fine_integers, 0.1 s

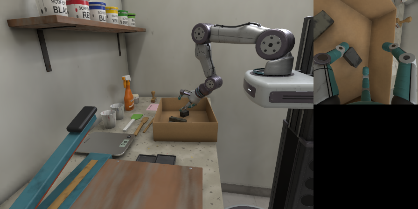R 409 -217 920, 66 -41 -63, -22 -91 36, 71, tips 0 -43 123, 36 21 123, -37 21 123. Camera 313 787 1270, 23 -92 -32, -97 -22 -5
40882,-21739,91984,25081,-979,10308,7123,0,-4283,12335,3618,2089,12326,-3666,2117,12334

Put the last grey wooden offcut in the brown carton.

40514,-21488,97248,25082,-968,10338,7891,0,-4650,12327,3995,2302,12316,-3961,2340,12322
